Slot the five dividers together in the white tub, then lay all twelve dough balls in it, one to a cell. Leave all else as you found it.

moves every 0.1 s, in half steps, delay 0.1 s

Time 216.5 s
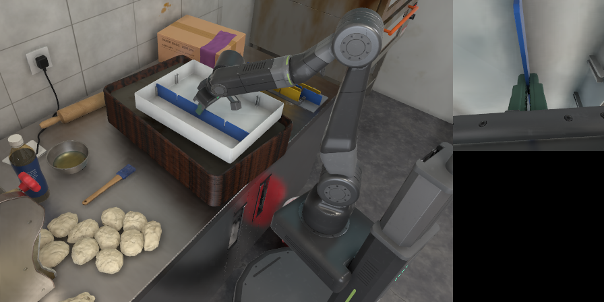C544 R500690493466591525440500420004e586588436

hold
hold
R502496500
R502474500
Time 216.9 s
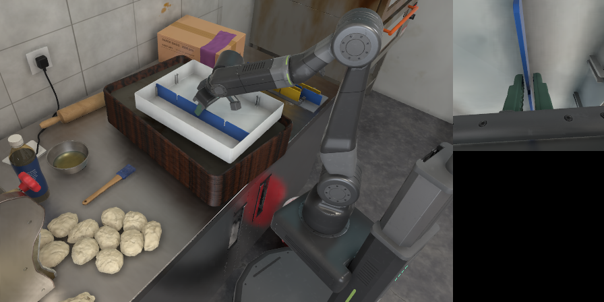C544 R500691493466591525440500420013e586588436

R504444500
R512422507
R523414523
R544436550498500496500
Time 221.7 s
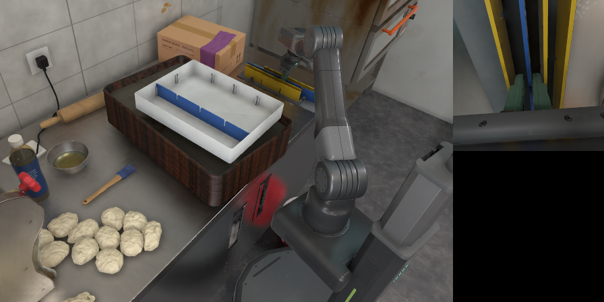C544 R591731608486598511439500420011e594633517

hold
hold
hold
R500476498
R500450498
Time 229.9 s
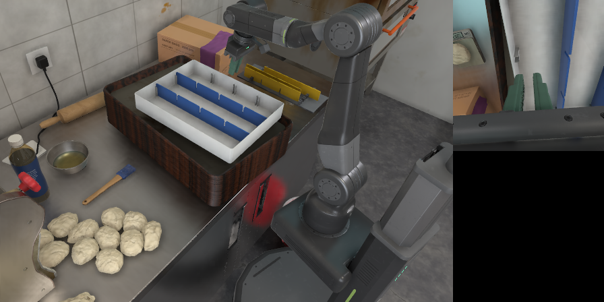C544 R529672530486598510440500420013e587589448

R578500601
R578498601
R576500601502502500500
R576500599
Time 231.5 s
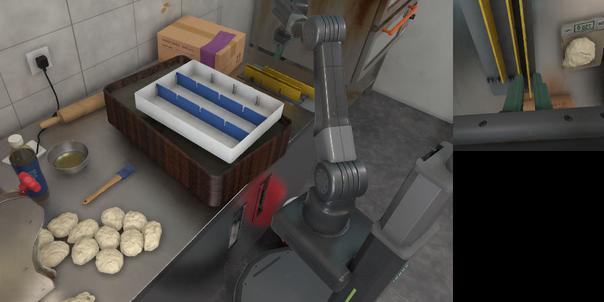C544 R578701603486599510439500421013e589620506

R498596506
R498576502
R498538498
R500508496
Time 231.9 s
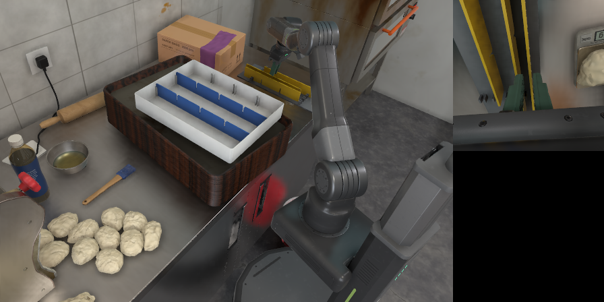C544 R577720605486599510439500421013e588627512

hold
hold
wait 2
R498496496
hold
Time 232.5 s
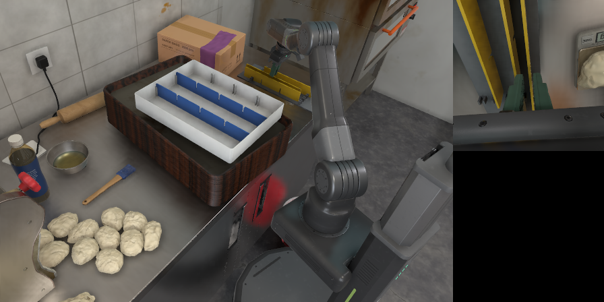C544 R577720605486599510439500421013e588628512

hold
R498498498
hold
R500500498
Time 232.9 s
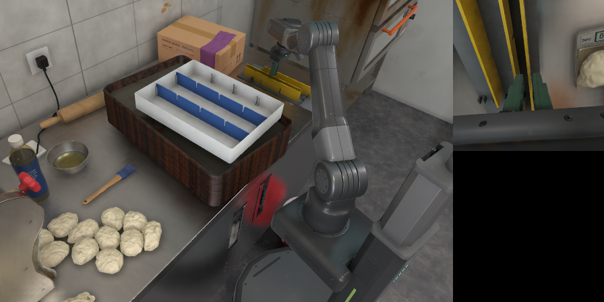C544 R577720605486599510439500421013e588627512

R502512498
R502528498
R500536498
R500532498
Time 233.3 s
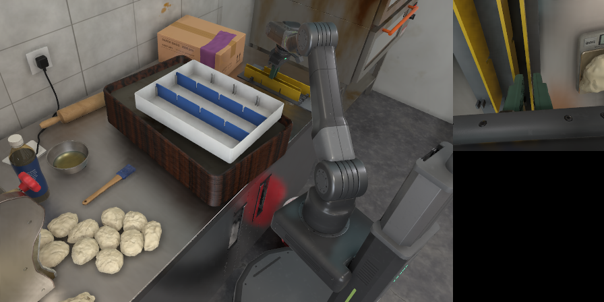C544 R577724605486599510439500421013e588629513

R500530496
R500528496
R500518498
hold
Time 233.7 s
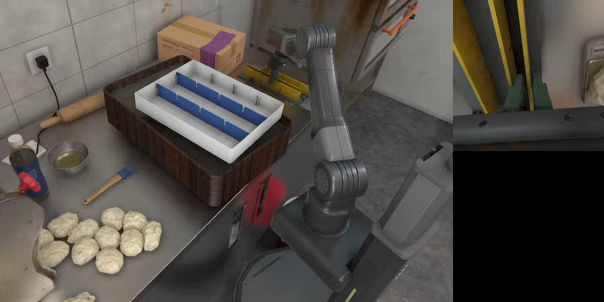C544 R577730605486599510439500421013e587631515

R500498498
R500498496500500500488
hold
hold
hold
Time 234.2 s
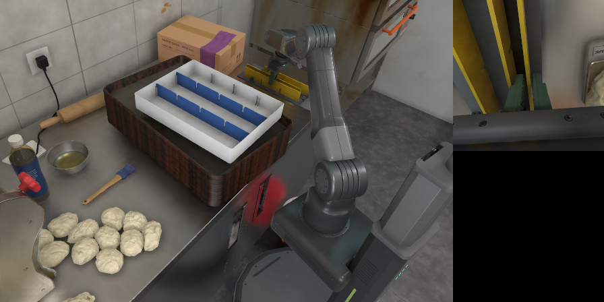C544 R577731605486599510439500421004e587632515

hold
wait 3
R500474498
R500446498
R500416498
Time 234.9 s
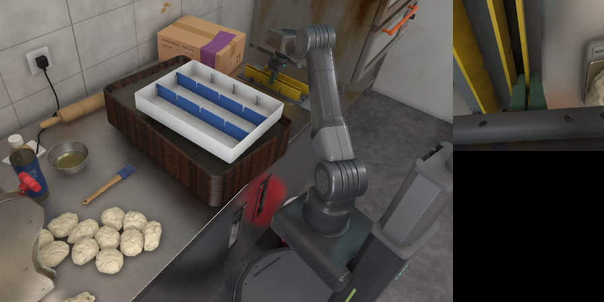C544 R577730605486599510439500421004e587631515

R500400494
R499384486
R501376478
R503372472
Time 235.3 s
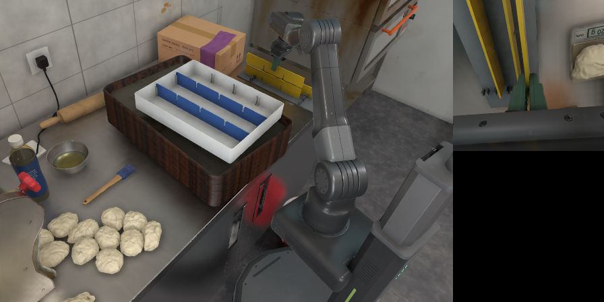C544 R577710604486598510439500421004e589623509

R501374466
R486380455
R466390443500498500500
R443412428500480502500
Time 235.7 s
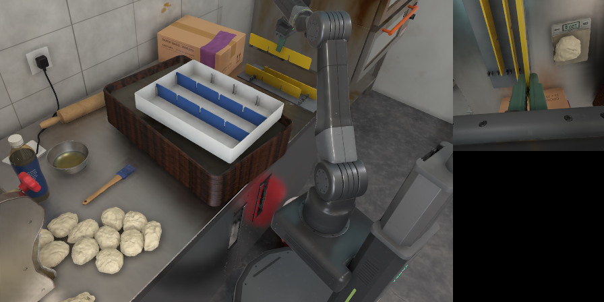C544 R577683597486598511439500421004e590613499

R422434419500462502500
R410456414500448502500
R402472410498442502500
R400486410498442504500
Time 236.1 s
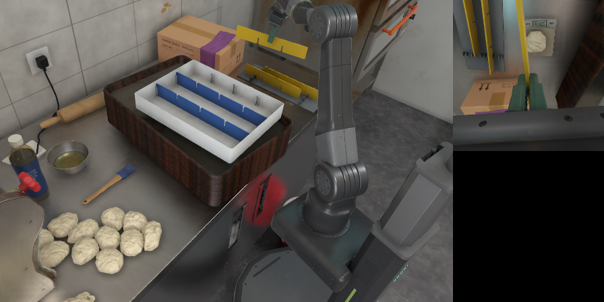C544 R562669581483598507460500408004e587604485

R398494412498444504500
R398498412500448504500
R398500412500450502500
R400498412500450502500
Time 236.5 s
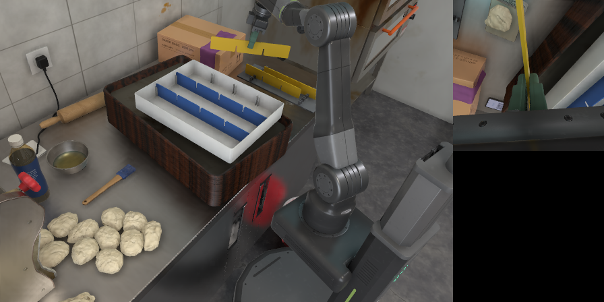C544 R540667562480598499500499400004e581599475

R400500414498450502500
R400500414498450504500
R400500414498450504500
R402498412500450504500
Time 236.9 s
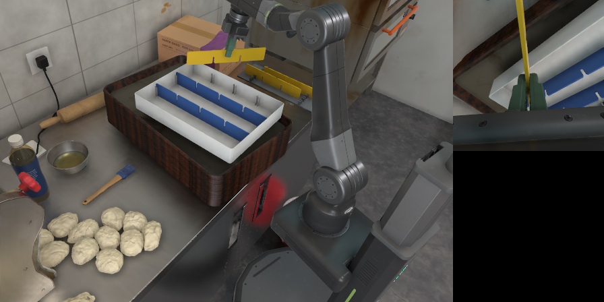C544 R522667546480598492532499405004e575598468

R402500414500450502500
R404502418498450502500
R413506424498452504500
R435514443500464504500
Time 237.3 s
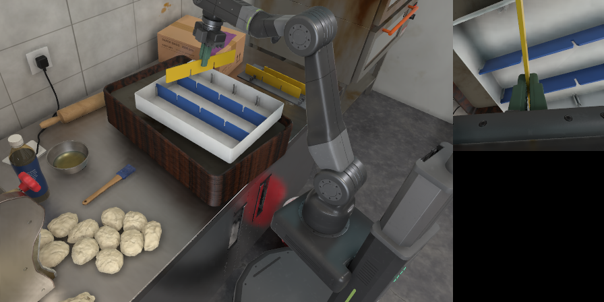C544 R498668526484597484568499427004e566600464

R460520462500480502500
R481516483
hold
hold
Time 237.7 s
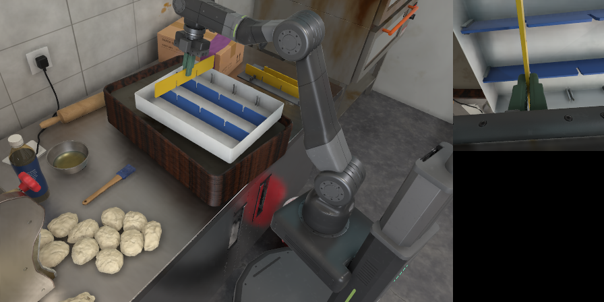C544 R487671517486597481580500440004e561602462

R504498500
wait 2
R504498500
hold
R504498500
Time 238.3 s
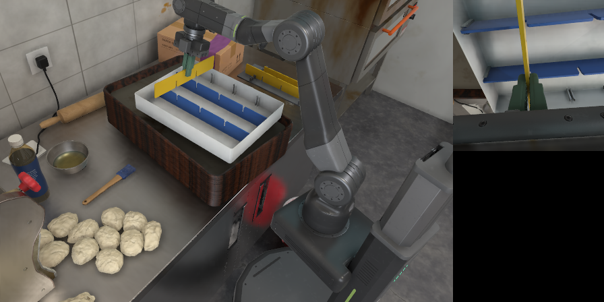C544 R488672517486597481580500440004e561602462

hold
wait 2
R502504498
R502510498
R502516498
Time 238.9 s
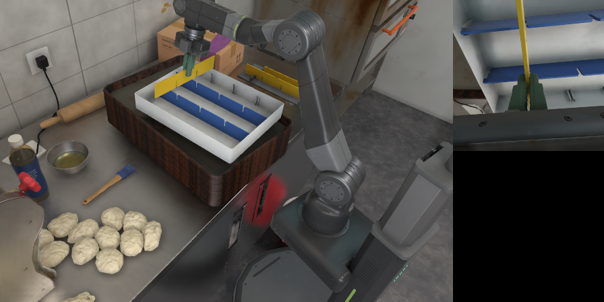C544 R488672517485597481580500440004e561602462

R504518500
R506518504
R508514508
R506516504504498498500
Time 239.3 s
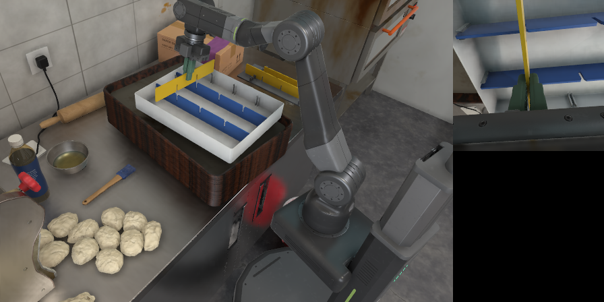C544 R488676517485597481580500440004e560602462

R502520498508498494500
R500522498508500494500
R500522498506500496500
R500526498
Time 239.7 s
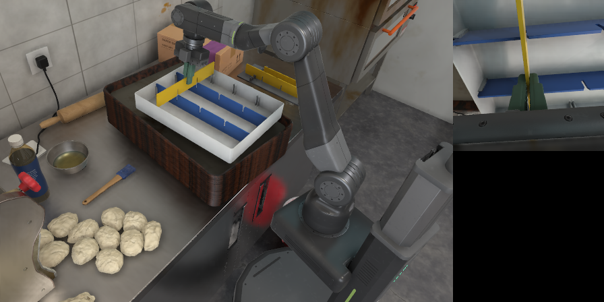C544 R488680518489598484580500440004e559603462

R502532496
R502534498
R502530498
R502522498
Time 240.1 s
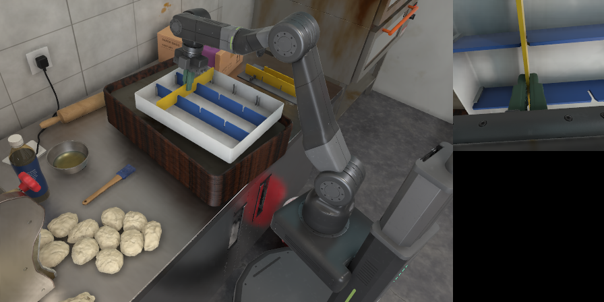C544 R488686517490598486580500441004e558603462

R502514498
R502508500
hold
hold
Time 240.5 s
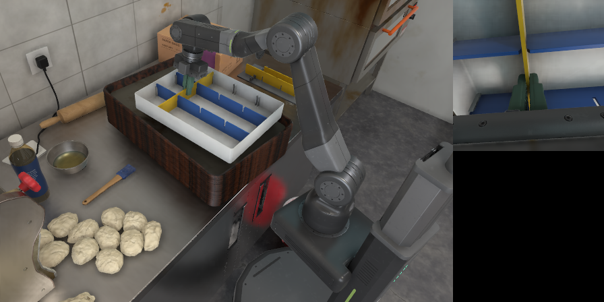C544 R488691517490598486580500441004e557604463

R502498498
R502498498500500500510
hold
hold
hold
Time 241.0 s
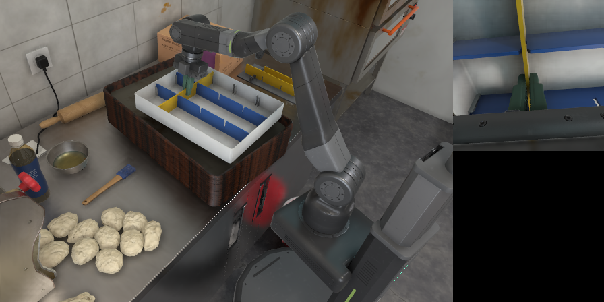C544 R488691517490599486580500441004e557604463

hold
hold
R502492500
R502464500
R506432502500502502500
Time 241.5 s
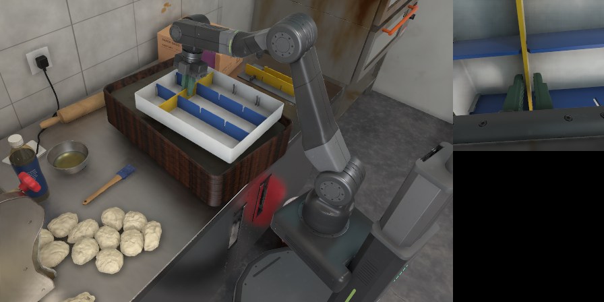C544 R488691517490599486580500441014e557604463

R521414515500510502500
R541416532500518502500
R567446559498530502500
R585476578498542504500
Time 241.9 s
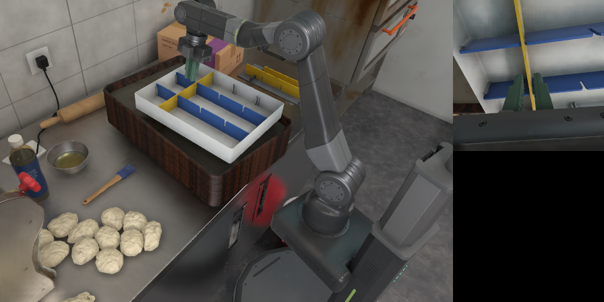C544 R492675521488598487576501435014e562601462

R596496588498548504500
R598498588500548506500
R598498586500548504500
R598498586500548504500
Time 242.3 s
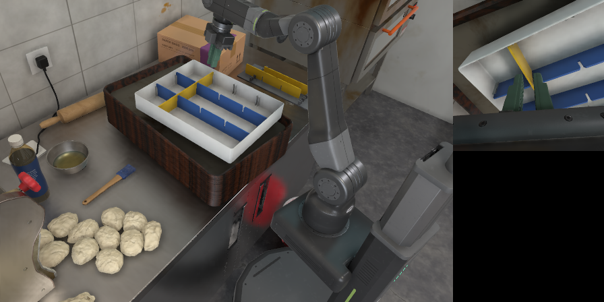C544 R511672539481598491551502414014e572599467

R596500588500548504500
R598500588500548504500
R598498588500546504500
R598498588500546504500
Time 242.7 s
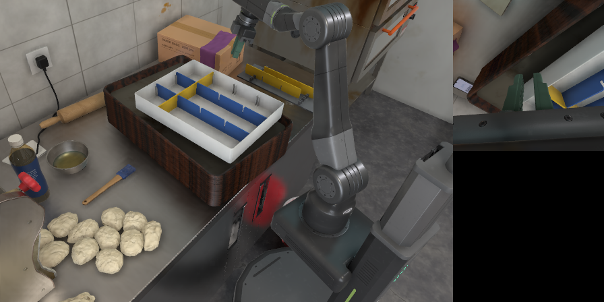C544 R531672558475597498517503402014e579599474

R598498588500548504500
R598500588500550504500
R596504588500552504500
R596510588500554504500
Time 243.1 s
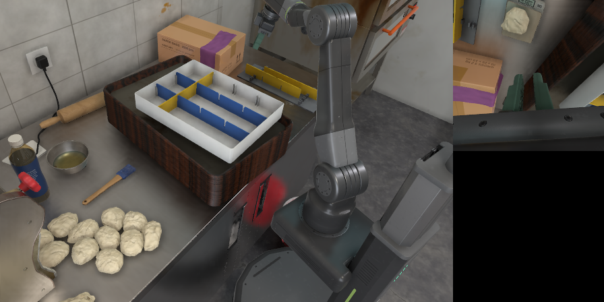C544 R552672578473596507482502402014e586603483

R592520588500558504500
R588532584500556504500
R573552575502534504500
R557572564502512502500
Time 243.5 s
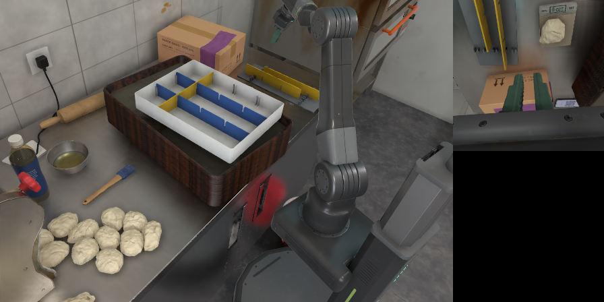C544 R572677597475595517444500417014e591609495

R530590549
R509604532
R501608520
R501606514
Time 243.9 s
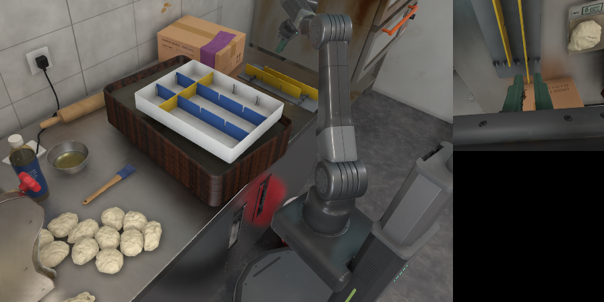C544 R579695608475595518440499420014e593620506

R498600508
R498588504
R500552500
R500516496
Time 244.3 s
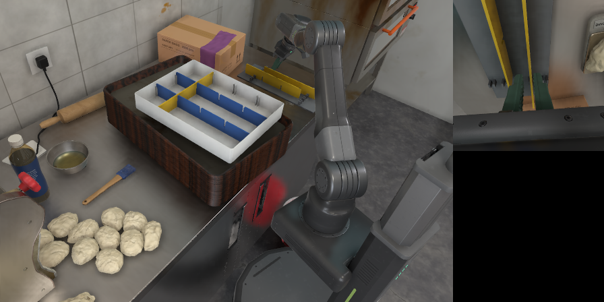C544 R579717611475595518440500420014e592627513

R500496496
hold
hold
hold
R498496496
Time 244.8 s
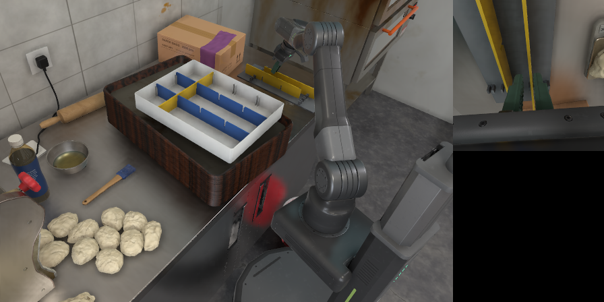C544 R579720611475595519440500420014e592628514

R496496496
hold
hold
hold
R500516496
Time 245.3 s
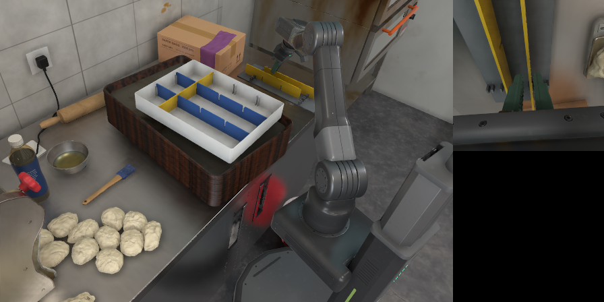C544 R579719611475595519440500420014e592628513

R500532496
R500538498
R500532498
R500530496
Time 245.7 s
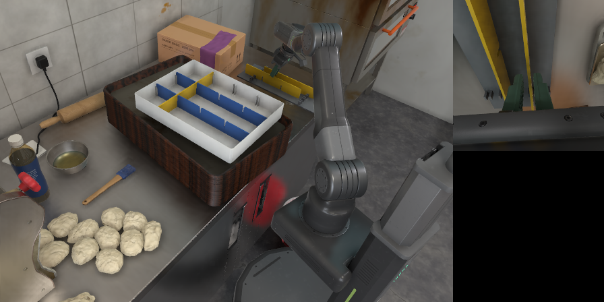C544 R579724611475595519440500420014e592630515

R500526498
R500514498
R500504498
hold
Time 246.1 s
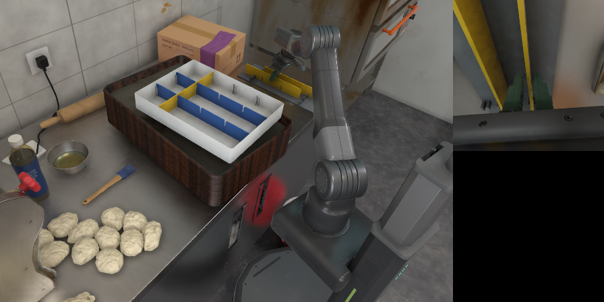C544 R579730611475595519440500420014e592632517

R498498496500500500487
hold
R500498498
hold
hold
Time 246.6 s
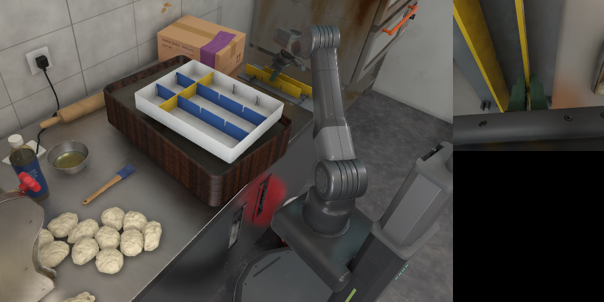C544 R579731611475595519440500420004e591632516

hold
R500476498
R500450498
R500422496
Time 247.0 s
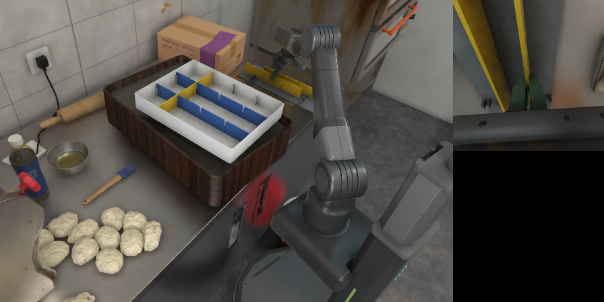C544 R579728611475595518440500420004e592632516

R500408496
R500394490
R501384482
R501378476
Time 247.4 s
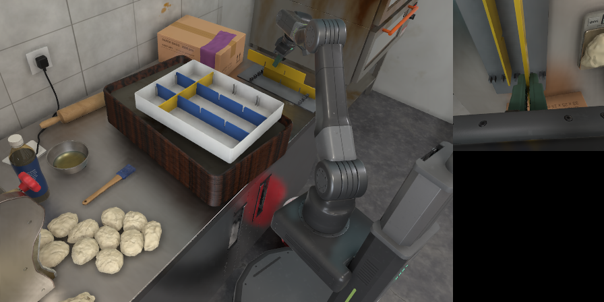C544 R579708610475595519440500420004e592625511

R499380470
R492384460
R484388449500498500500
R467406431500492500500
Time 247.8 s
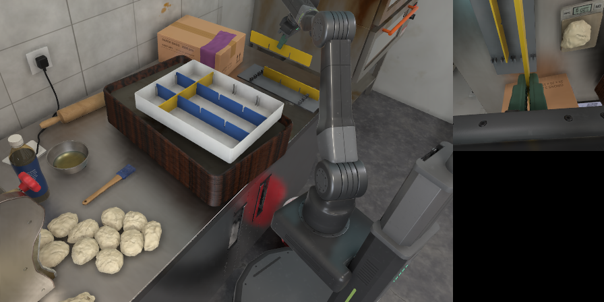C544 R579686604475595519440500420004e594614501

R450426418500480500500
R438448405498462502500
R430464399498446502500
R428478397498442502500
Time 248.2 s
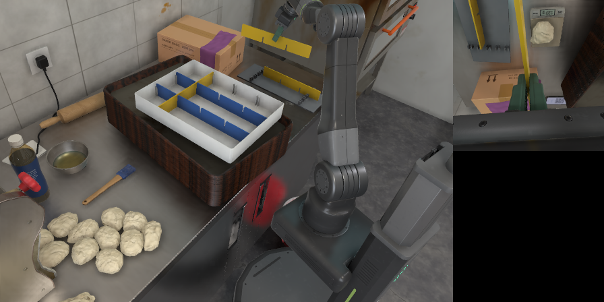C544 R569670588472595515452500412004e592603486

R425488395500446502500
R423494395500450504500
R423498393498452504500
R425500395498452502500
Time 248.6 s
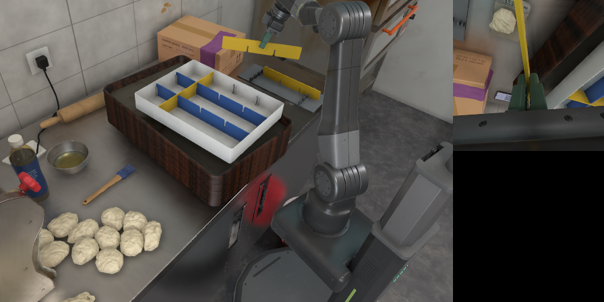C544 R552667563467594501495499400004e590597473

R425500395498452502500
R426500397500454502500
R426500397500454502500
R428500397498454502500
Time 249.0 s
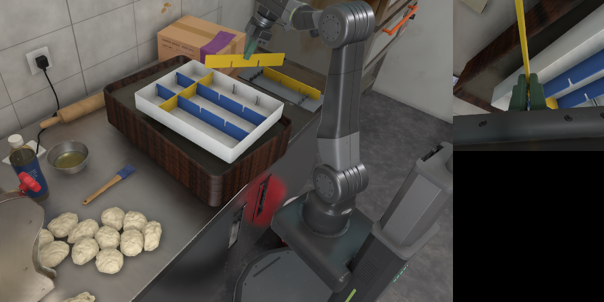C544 R536667541467594489529499404003e588593463

R428500397498454504500
R428500397498454504500
R430498397500452502500
R434500403500452502500
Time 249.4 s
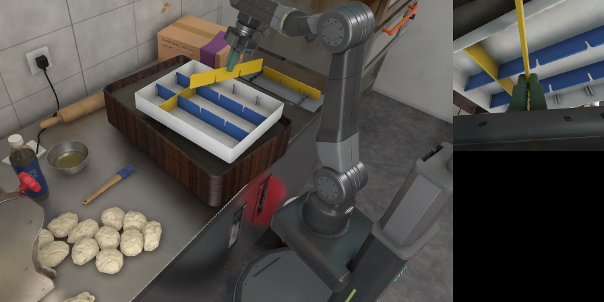C544 R520667519471593478560499420003e585591455

R440506410498456502500
R455516434498470502500
R470522457498484502500
R487514479
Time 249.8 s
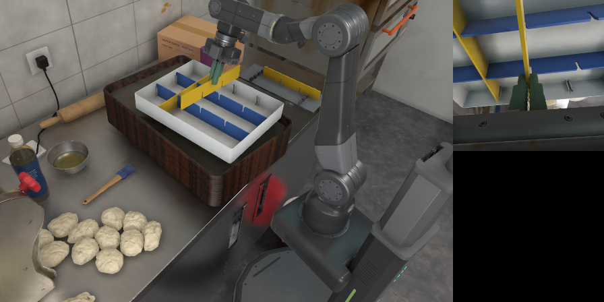C544 R510669504477593471578500438003e581591451

hold
R502498500
hold
hold
hold
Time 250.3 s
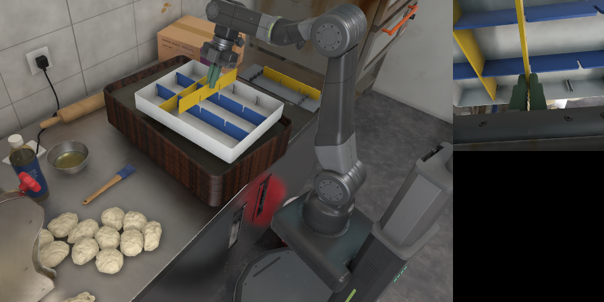C544 R508671501478593470580500440003e580592451

R504500500
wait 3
R502500500
R504504500500498502500
R504508500
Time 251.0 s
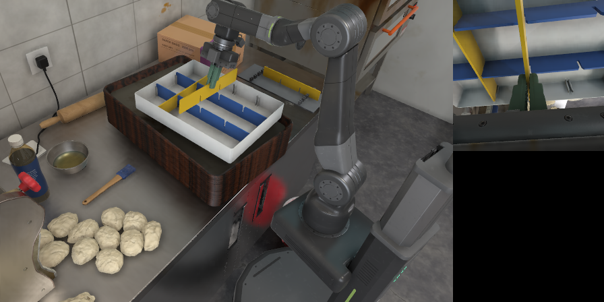C544 R508672501478593470580500440003e580592451

R502510500
R504512502
R508514506
R506516504504500498500
